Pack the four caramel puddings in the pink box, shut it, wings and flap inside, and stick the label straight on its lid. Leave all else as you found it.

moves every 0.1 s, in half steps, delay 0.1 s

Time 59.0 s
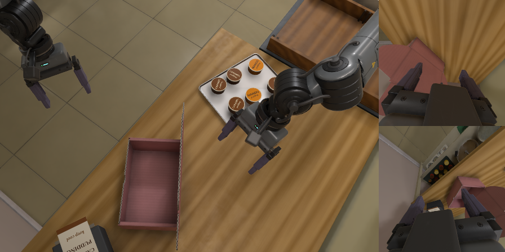C566 R429680348521593468593492537094e404610443 L532681313464590475565504424094e616613379

hold
B500499502
B501496509
B502492518
B503488526
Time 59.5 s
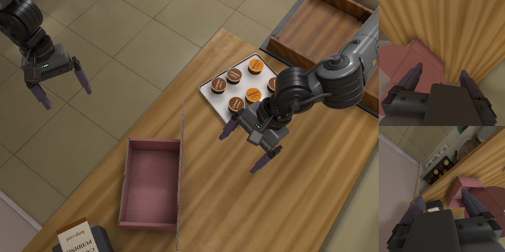C566 R429680347522593469592492539094e402610441 L534681314465590474567504426094e616613382

B503485534
B504481543
B505478550
B506475557
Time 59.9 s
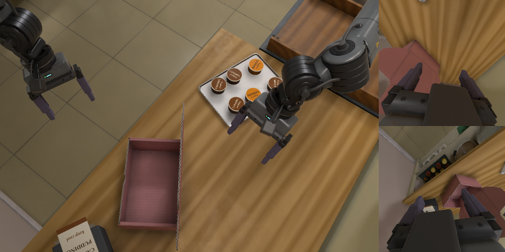C566 R433680341525593471587492549094e396610433 L540681319468590470574504433094e615613393

B507472563
B508470568
B509468572
B509466576
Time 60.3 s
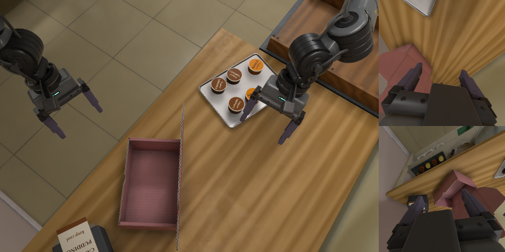C566 R440680330530593477576492565094e386610415 L549681330474590465586504449094e609613416

B509465578
B510465581
B510465581
B510465581
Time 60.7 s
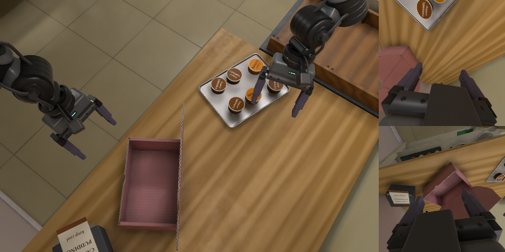C566 R453680318535593486555492583094e379610382 L559681348485590459596504474094e590613450

B510465580
B509465578
B509467575
B508469571
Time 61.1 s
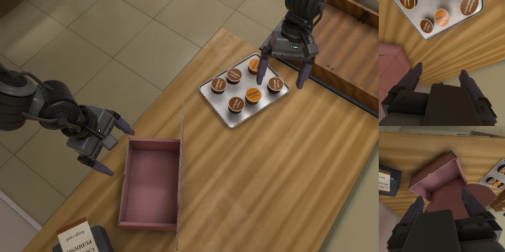C566 R465680312537593494537492593094e379610362 L562681363494590457600504495094e574613467

B508471566
B507473560
B506476554
B505479548
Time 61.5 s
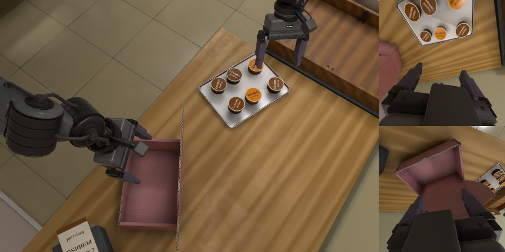C566 R479680308538593502516492598094e385610335 L562681379503590456599504517094e549613485

B504483540
B503486532
B502490523
B501493515
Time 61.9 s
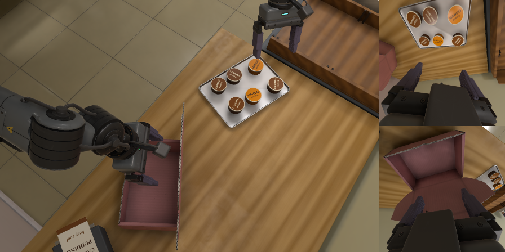C566 R485680308537593505506492599094e388610326 L562681386508590457596504526094e539613490

hold
hold
hold
hold
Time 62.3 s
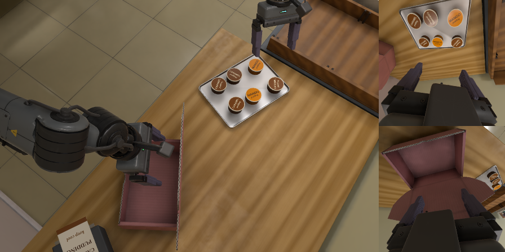C566 R486680308537593506505492600094e389610324 L561681387508590457596504528094e536613491

hold
R490496501504508498460 L498494496498492506460
R480494501508516495460 L497488491496484509460
R469492499512524493460 L494484487495476516460
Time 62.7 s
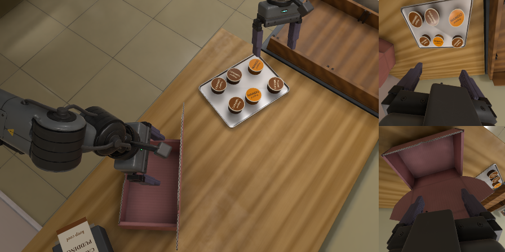C566 R485679308539592506509490599094e388610324 L561680387508590457595507532094e536614491

R462488499515528491500 L494482487494472520500
R460486500518532490460 L495480485494470520460
R460486500518532490465 L495480485492468519469
R460486500517532492500 L495480485492468519500e484516485
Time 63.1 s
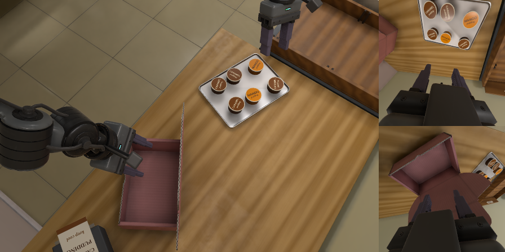C566 R476676308547588508532475592043e374610329 L560675383505588453582524553054e533617488

R460488500517532492500 L495480485494470520500e485516483
R465488499518532490500 L495480485494470520500
R469488499518530490500 L495480485494470520500
R476490501519530489500 L494480484494470520500
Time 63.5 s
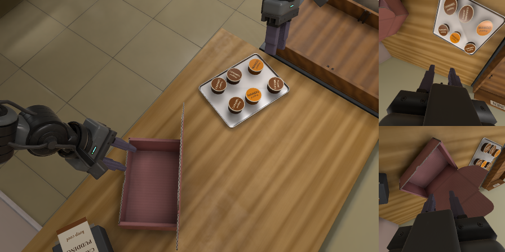C566 R469674308554584507548463579036e365609333 L559671381503587450565536567036e531619485

R481492500522528488500 L494480484494468517500
R487494501524526489500 L493482486495468518500
R494494498524528489500 L490484486495468518500
R497494498523528494500 L489484484495468518500
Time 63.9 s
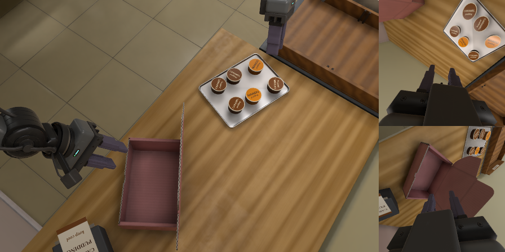C566 R465672308562578508559446560036e358609337 L557667377503585447542547578036e529621482

R493496496523528498500 L485486486496468517500e479516481
R495496492522530502500 L484486485496468517500e477516480
R497496491522530507500 L479488484499468516500e477516480
R498496492521528509500 L476492485499468516500
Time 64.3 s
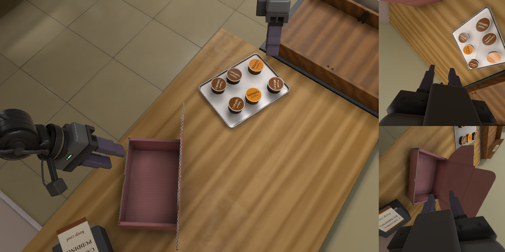C566 R464671306564576507570438535036e356610340 L554664374505584446515553584036e524625479

R497496491522528510500 L475494484500466514500
R495498492522528510500e516508498 L471494486502466516500
R497496491522528510500e516508498 L469496485503466514500
R495496492522528510500e513506494 L467498485505466515500
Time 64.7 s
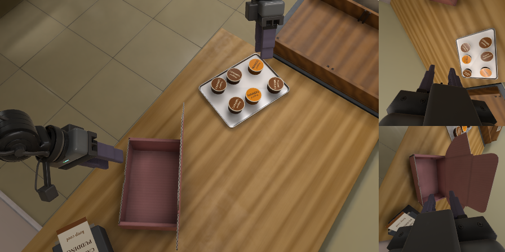C566 R463670304560580507580440505036e360611339 L547663370510585449483552584036e517628473

R495496492522528510500 L461500487505466515500
R495496492522528510500 L461502487506466513500
R495496492521528511500 L458504487508466513500e442514453
R495498492521528511500 L457504486508466513500e422512452
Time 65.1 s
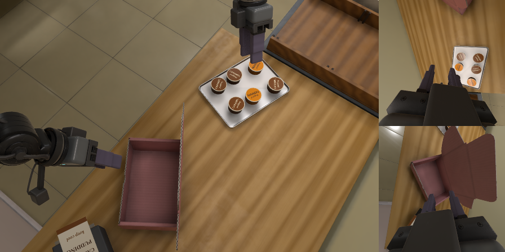C566 R462669303555583508582448477036e363612337 L539663367513589456457545578036e507632464

R495498492522528510500e510494485 L457506486506466513500e430504472
R496496495522530510500e501482472 L455508488506468513500e464500496
R497496493522530510500e499472468 L455504485505468515500e492498502
R497496493522528510500e502476471 L456504483501466517500e504498500
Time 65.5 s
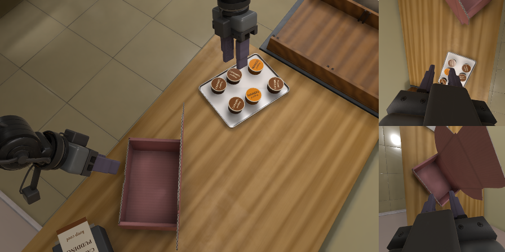C566 R461669301551585511577460451036e364608332 L529664364513592463434536566036e498633461

R494496494522528510500e505478474 L456504483500468519500e509502501
R496496495522528510500e505480477 L454504482498468518500e509500501
R495496492522528510500e505476474 L453504481495468518500e513500501
R497496491522528510500e504472472 L455504481492470519500e518500505
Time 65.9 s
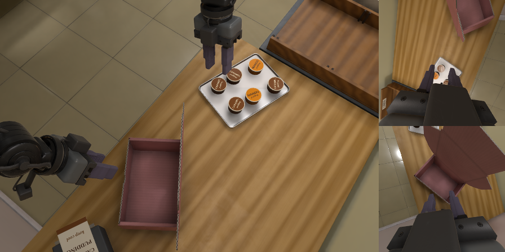C566 R460668300547587515567475430036e365604327 L519665360509593465415526546036e501633461

R497494493522528510500e506476476 L456504479490472522500e525498509
R497494493522528510500e505478477 L459504478489472521500e537496512
R497496493522528510500 L459502478489472521500
R497496493519524508500e505484484 L458502477489472521500
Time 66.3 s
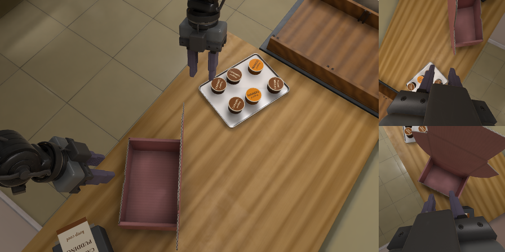C566 R459667298545587519553491416036e366600323 L511666356504591460405516527036e506632463

R498496496513518506500e501480484 L458504477487472520500
R498498496507510504500 L462514471488476518500
L469528470489480517500
L480534473493488510500
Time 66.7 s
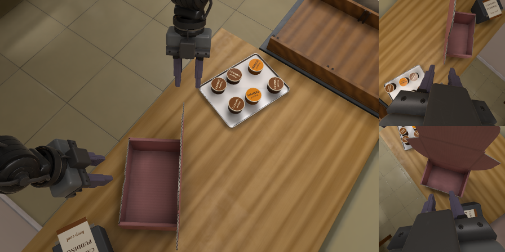C566 R459666298544587521543500410036e367597320 L501669349499587452400502505036e526630462

L496532481498496503500
L499520487
hold
hold
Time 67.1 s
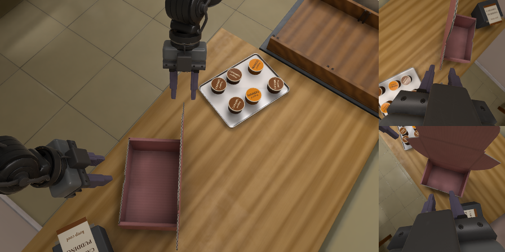C566 R459666298544587521544500410036e366597320 L500673347499587451400500503036e529630459

hold
L501510491
L500524481
L499534476
L499538476
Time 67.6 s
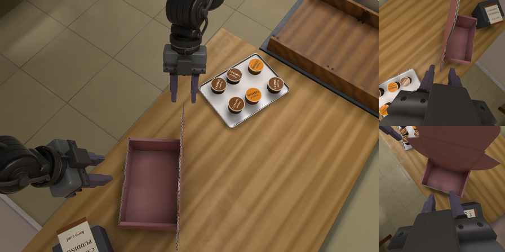C566 R459666298544587521544500410036e367597320 L500677344498587451400500503036e530630456

L500536478
L500530481
L499518490
L499504497
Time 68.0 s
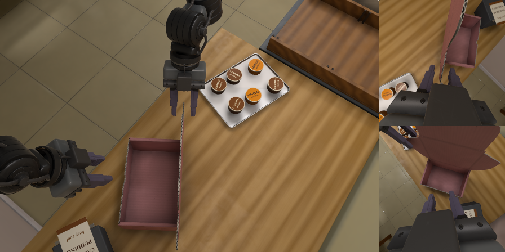C566 R459666298544587521544500410036e367597320 L500684340498587451400500503036e530630452

hold
L502500501500500500464
hold
hold
hold
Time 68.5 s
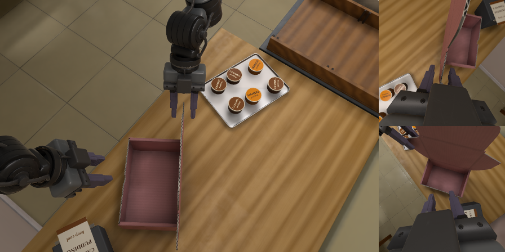C566 R459666298544587521544500410036e367597320 L500684340498587451400500503034e530631452

hold
hold
hold
hold
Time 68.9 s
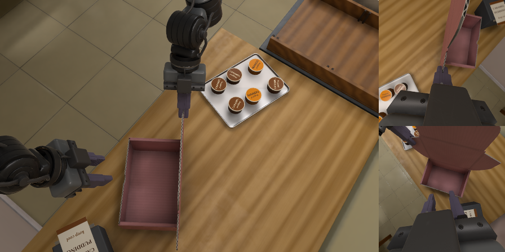C566 R459666298544587521544500410036e366597320 L500684340498587451400500503002e530630452

L500500500
L509496501500506500500
L521492501500514500500
L537492502500522500500
L549496505500530500500
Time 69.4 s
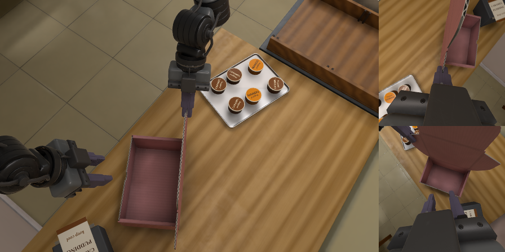C566 R459666298544587521544500410036e366597320 L505683340494587451401500513002e528631453

L554498504499536502500
L554498502499538502500
L550500499500538500500
L550500497500538500500
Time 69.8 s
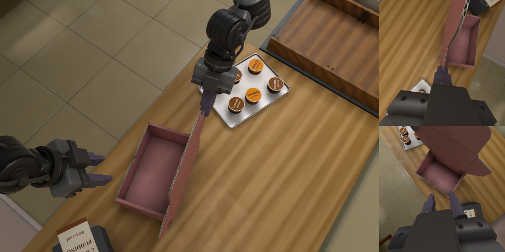C566 R459666298544587521544500410036e366597320 L515683341482587454407500537002e531630451

L547500494500536500500
L543498492500536500500
L538500489500538500500
L535500487500538500500
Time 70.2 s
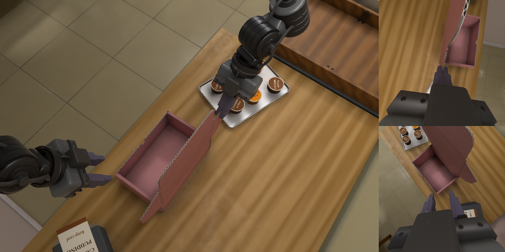C566 R459666298544587521544500410036e366597320 L525683339470587461421500561002e541627442

L530498486500536500500e553464448
L528498487500536500500e560454448
L527500484500536500500e553452444
L521502485500534500500e537458443
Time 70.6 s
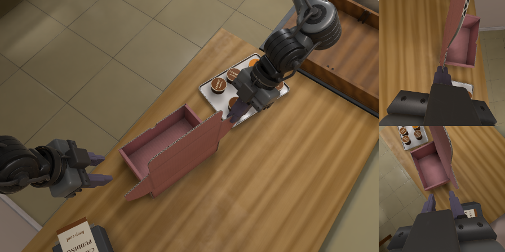C566 R459666298544587521544500410036e366597320 L532683336460587471442500581002e552619430

L514504490500526500500e523468458
L509506494500516500500e513480473
L504506498e506490487
L500502500500502500500
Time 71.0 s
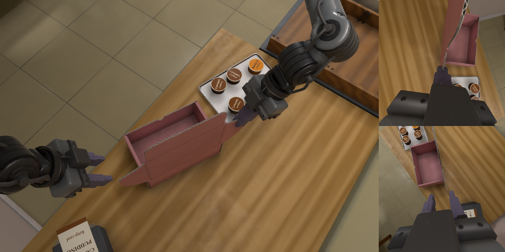C566 R459666298544587521544500410036e366597320 L534684334456587479456500590002e558612421

hold
hold
hold
L500500500500500500534
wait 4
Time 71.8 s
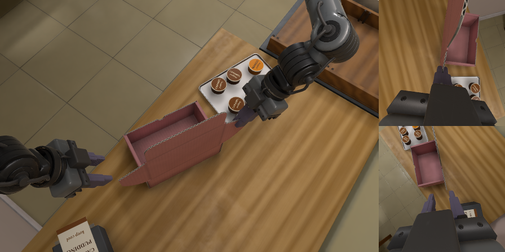C566 R459666298544587521544500410036e367597320 L534684334456587479456500590007e558611420

hold
hold
hold
L502498501
R504508498 L508486503e514490504
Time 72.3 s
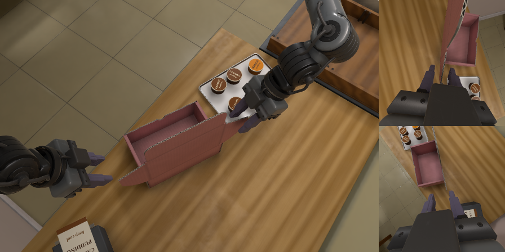C566 R459666298544587521544500410036e367597320 L534684334456587479456500590036e558611420

R509518494500498500500 L517470506e530478510
R519524493498494499500 L527452510e542464516
R524526492497494498500 L531444515500498500529e548458522
R520522494500494500500 L528460516501486498500e539468535
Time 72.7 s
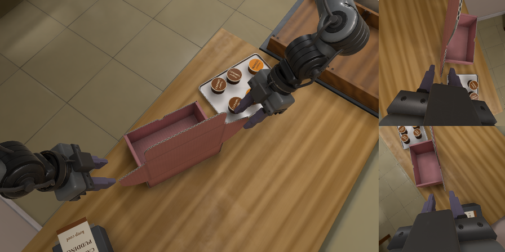C566 R461669297544587522546500411036e369598319 L538678335456587478456500590036e564607422

R516516498 L521486516501472498500e526484545
L511506512499466497500e511500550
R502502501 L510518511499464497500
L508520510499464497500
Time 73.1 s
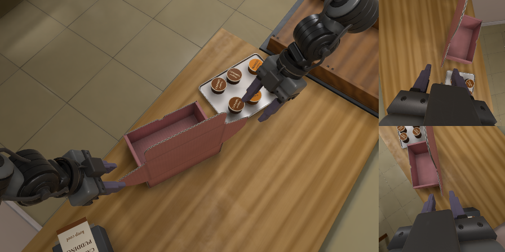C566 R465673296543587523548500412036e374599319 L543674339463588470438501579065e570603433

L509518508499464497500
L509518508499464497500e486520541
L511520509499464494500
L510520511499464494500
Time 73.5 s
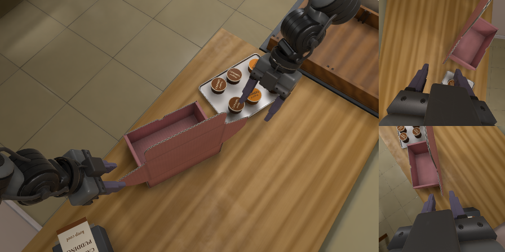C566 R465673296543587523548500412036e374599319 L544678341473589462421502562065e568606440

L511518512500462496500
L513520513499462497500
L512520515499464497500
L515522521501464498500
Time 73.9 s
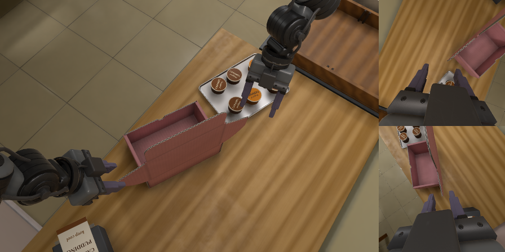C566 R464673296543587523548500412036e374599319 L547683344489589456406505534065e565610449

L519522526501464498500
L525524535503464499500
L527524543504464500500
L531526548504464500500
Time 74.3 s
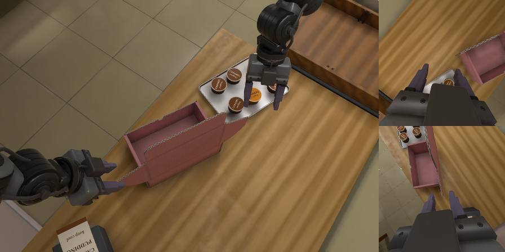C566 R464673296543587523548500412036e374599319 L552688350502590456400506507065e562611457

L533528555504464500500
L536530562503464502500
L539530566502464504500
L540532571500464504500
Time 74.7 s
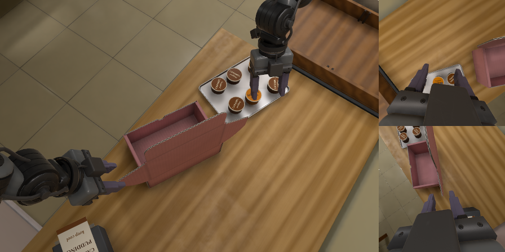C566 R464673296543587523548500412036e374599319 L558693361511591461402505483065e561610464

L540532574498464503500
L541534577499464502500
L540534574499466502500
L535544561500470504500
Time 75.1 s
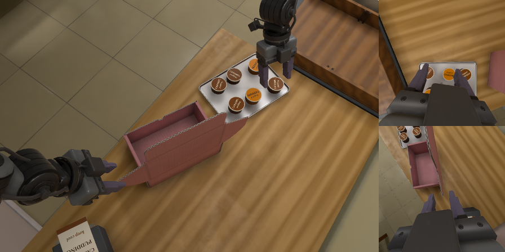C566 R465673296543587523548500412036e374599319 L568701379520592465411502454065e560606477

L529552543501478503500
L516550520500488500500
L505540503e492514487
L502522497
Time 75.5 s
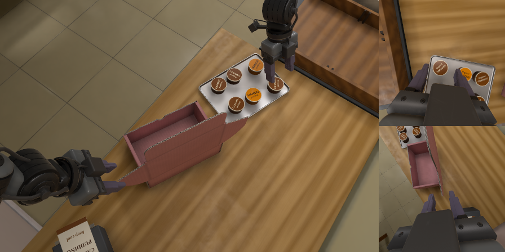C566 R465673296543587523548500412036e374599319 L573711387523592468418500442065e557608478

hold
hold
R500500500 L497500501
R503502499 L500502500
